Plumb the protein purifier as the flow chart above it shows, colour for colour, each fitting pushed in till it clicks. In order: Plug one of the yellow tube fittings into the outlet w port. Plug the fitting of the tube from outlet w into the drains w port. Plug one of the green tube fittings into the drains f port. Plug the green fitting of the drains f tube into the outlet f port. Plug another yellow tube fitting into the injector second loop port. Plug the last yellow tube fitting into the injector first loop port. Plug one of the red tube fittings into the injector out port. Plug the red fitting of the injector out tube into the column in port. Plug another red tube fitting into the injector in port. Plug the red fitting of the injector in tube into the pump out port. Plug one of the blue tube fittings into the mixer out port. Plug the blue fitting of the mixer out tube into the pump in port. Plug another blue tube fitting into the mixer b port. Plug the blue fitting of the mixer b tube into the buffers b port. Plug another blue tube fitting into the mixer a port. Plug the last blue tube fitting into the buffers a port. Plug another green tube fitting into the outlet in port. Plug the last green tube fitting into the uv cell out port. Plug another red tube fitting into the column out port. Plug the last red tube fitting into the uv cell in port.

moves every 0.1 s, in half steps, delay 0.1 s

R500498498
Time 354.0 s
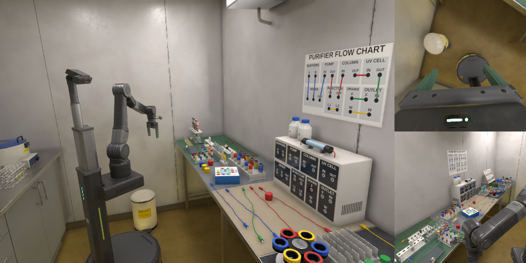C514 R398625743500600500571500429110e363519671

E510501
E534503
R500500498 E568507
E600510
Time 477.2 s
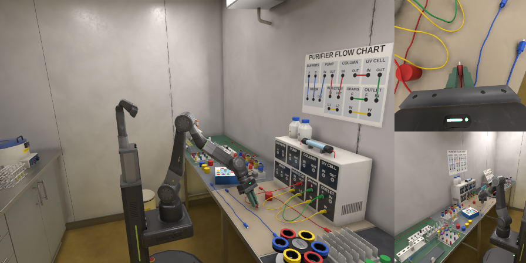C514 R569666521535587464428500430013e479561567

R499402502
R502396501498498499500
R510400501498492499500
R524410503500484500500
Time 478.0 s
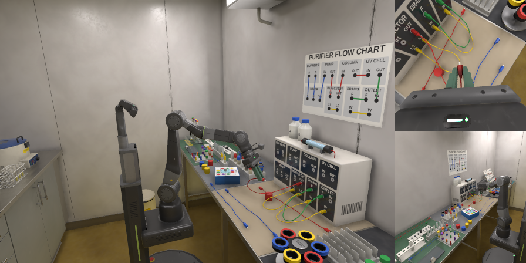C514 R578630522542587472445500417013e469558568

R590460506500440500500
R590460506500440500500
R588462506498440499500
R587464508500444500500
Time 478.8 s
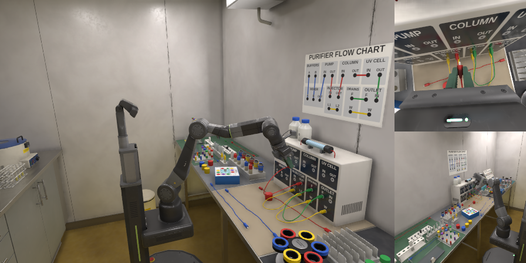C514 R614616524548587510521500402013e501570557

R519504507
R507500506
hold
R498498501
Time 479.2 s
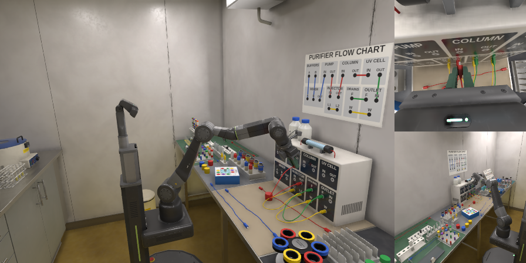C514 R620617526548587513526500404013e507574556

hold
hold
R508498502
R516500502499500502500
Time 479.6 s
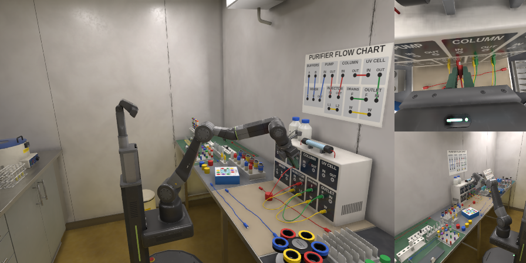C514 R620617526548587513526500404013e507574556

R519500505
R519498505
R517496507
R515498506
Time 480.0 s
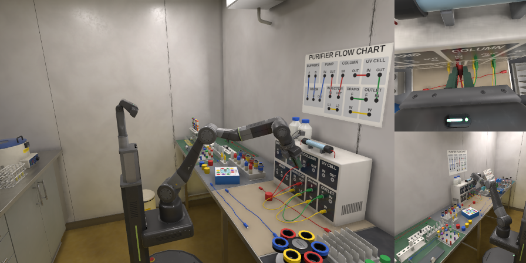C514 R625617526547587513526500404013e513578556

R513498506499500498500
R511498505
R513500506501500496500
R517500505
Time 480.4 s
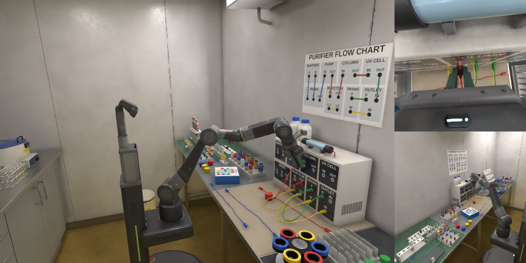C514 R627617527547587512526499404013e514579556

R519500505
R523500506
R523500508500500494500
R526502509
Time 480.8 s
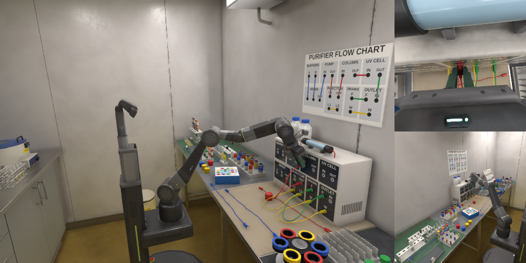C514 R628617527547587513527500404013e516581556

hold
hold
hold
hold
R513502506
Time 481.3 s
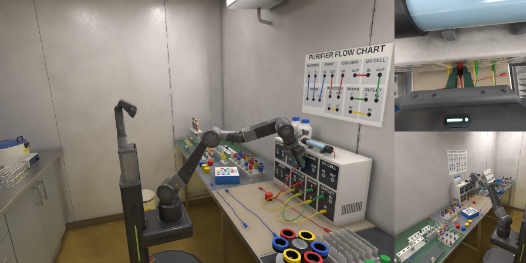C514 R628617527546588513527500404013e518582556

R501502502503500490510
R498502501
hold
R499500504
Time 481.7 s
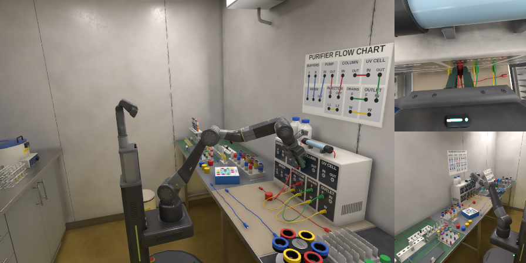C514 R628617527548586513527500404013e515579556

hold
hold
hold
hold
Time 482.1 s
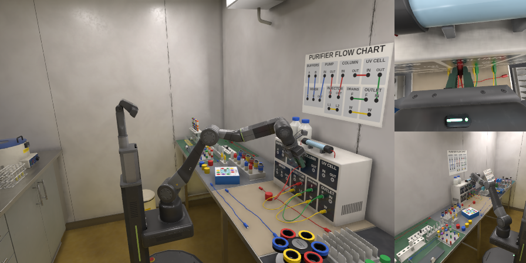C514 R628618527549586514527500404013e514579556

hold
hold
hold
hold
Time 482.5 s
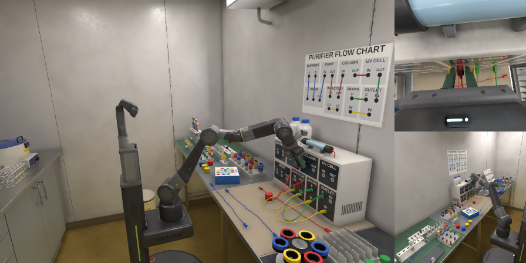C514 R628618527550586514527500404023e514579556

hold
R492488500
R484478498
R469464500498496499500
R457458505498490499506
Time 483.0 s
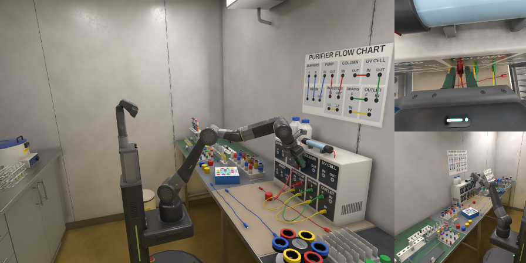C514 R627616527550586514527500404023e513578556

R450460515500478500500
R448474529499468502500
R452488545499456502500
R457496557500448500500
